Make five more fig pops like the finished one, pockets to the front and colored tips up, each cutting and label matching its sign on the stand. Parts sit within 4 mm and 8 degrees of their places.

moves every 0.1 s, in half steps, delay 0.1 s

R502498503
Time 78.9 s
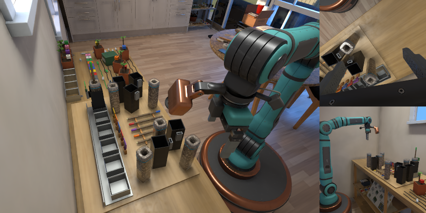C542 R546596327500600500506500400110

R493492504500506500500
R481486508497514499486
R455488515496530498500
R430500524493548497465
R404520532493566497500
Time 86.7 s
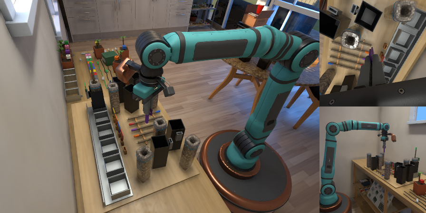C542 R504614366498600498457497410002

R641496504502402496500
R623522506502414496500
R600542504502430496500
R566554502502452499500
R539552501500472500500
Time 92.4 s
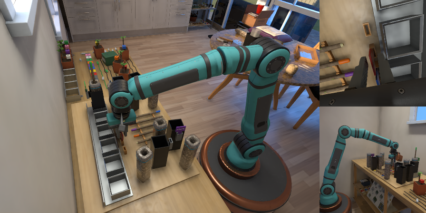C542 R470665377495600498409495460020

hold
R500496500500500500480
hold
hold
R503498501
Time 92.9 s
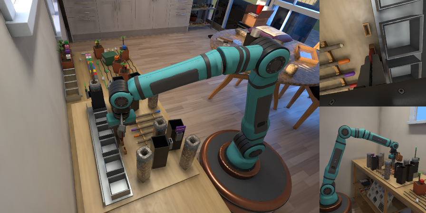C542 R470665377495600498409495460002

hold
hold
R501474502
R501448502
R501410502
R503390501
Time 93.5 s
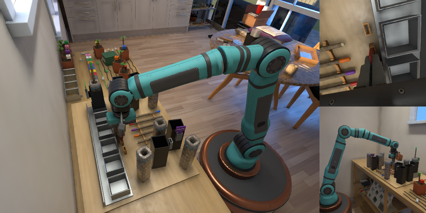C542 R470660377495600498409495460002

R503386505500494500500
R504396514500484500500
R509412532500464500500
R512422552502442499500
R519432573502420499500
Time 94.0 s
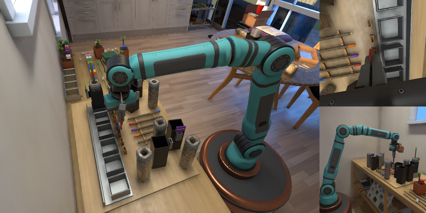C542 R471638380496600498415495448002

R521440587503406501500
R523450595503398501500
R525458593503394501500
R525466593504394499500
R523470595504394499500
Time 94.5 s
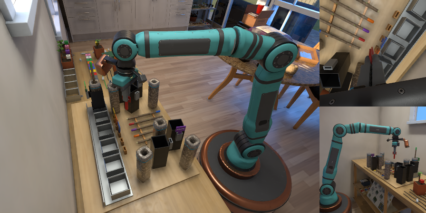C542 R475626399498600497472497404002

R523472595504394499500
R523474595504394499500
R523480590502398499500
R521484584502406499500
R518488567502424499500
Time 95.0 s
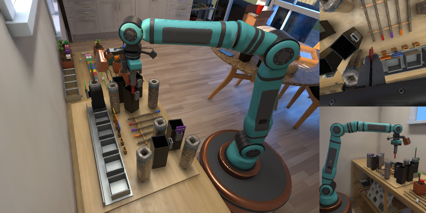C542 R480621420500600499550499414002

R514492551503442501500
R508508531503466501500
R504522514502482499500
R502522503
hold
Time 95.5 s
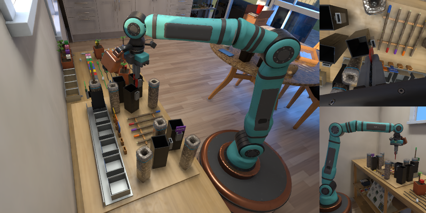C542 R481623429500600500577500436002

hold
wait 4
R503498498
hold
hold
R502498499
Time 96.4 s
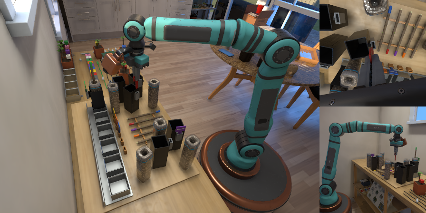C542 R482624429501600500577500436002

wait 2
R502512499
R503526498499502503500
R504538499
R504540499
R503542501500500500500
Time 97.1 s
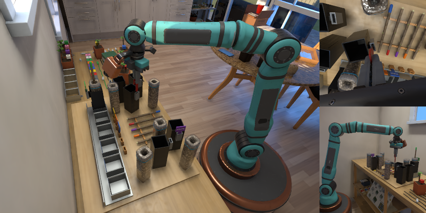C542 R482629429500600500576500435002

R502542499
R502540499
R502534499
R502524499
R502510499500500500510
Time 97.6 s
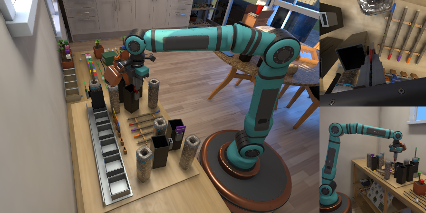C542 R482638429500600500576500435002

R502500499500500500508
hold
hold
hold
hold
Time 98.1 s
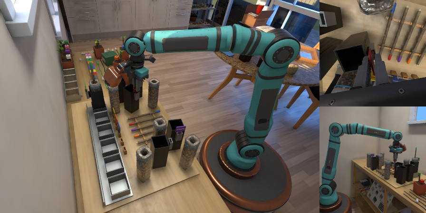C542 R482639429500600500576500435009

R503476501
R503454501
R503428501
R501422497501498502500
R495434489503490501500
R487458480504478499505
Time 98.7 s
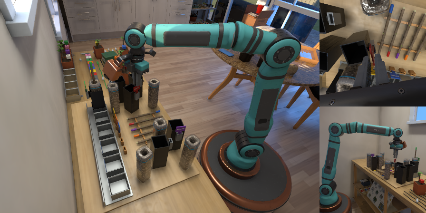C542 R482627429500600500577500436009

R475492466506462498500
R464518452509446499500
R454544437512430500500
R448560427513420501506
R444572424514414500500
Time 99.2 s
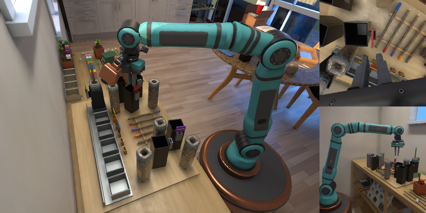C542 R474629419499600507595503468021

R444578424514416500500
R447574429512422500500
R455566438510432501500
R465550454507448500500
R477536468506464501500
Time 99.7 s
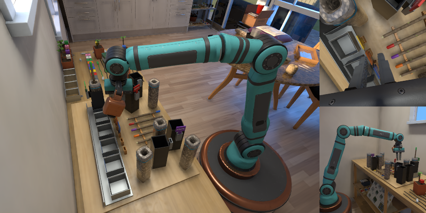C542 R463645404493599514596503528020

R486518483503482501500
hold
R502498499500498500500
hold
hold
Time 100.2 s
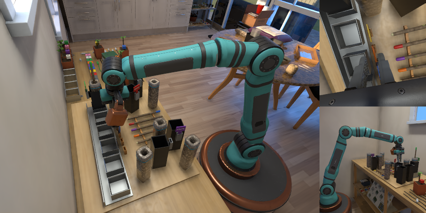C542 R460649400491598515592502540020

R501516502498498501500
R501536502
R501558502499496503500
R502566499
R502562499
